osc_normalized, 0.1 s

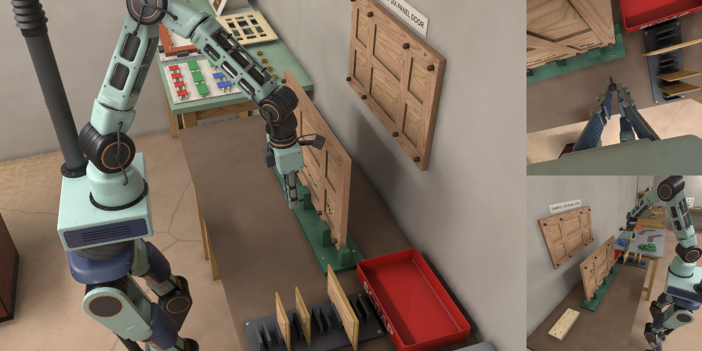R 455 -136 1034, 10 2 -99, 6 -100 -1, 12. Base. Camera 199 -1180 1953, 14 77 -62, 98 -21 -5

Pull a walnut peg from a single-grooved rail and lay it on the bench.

[0.014, 0.013, -0.145, -0.010, 0.020, 0.000, 1.00, 0.000, 0.000, 0.000]
